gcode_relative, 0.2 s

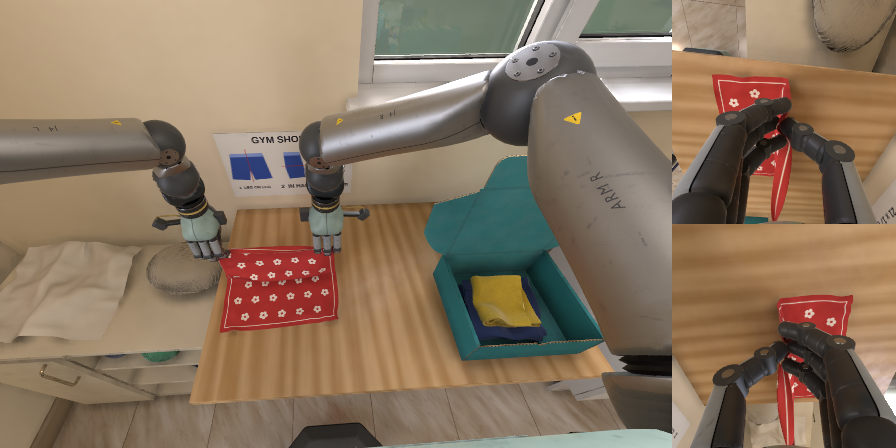R 561 -7 153, 0 1 -100, -100 -1 0, 0, tips 0 -5 143, 23 3 144, 0 11 147, -23 3 145. L 560 268 151, -1 -1 -100, 100 2 -1, 0, tips 0 5 143, 23 -2 145, 0 -11 148, -23 -2 145. Base. Camera 135 -3 714, 66 -4 -75, -6 -100 0

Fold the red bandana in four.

T1 G91 G1 X-4.3 Y-1.0 Z-8.9
T2 G91 G1 X-7.4 Y0.0 Z-9.0
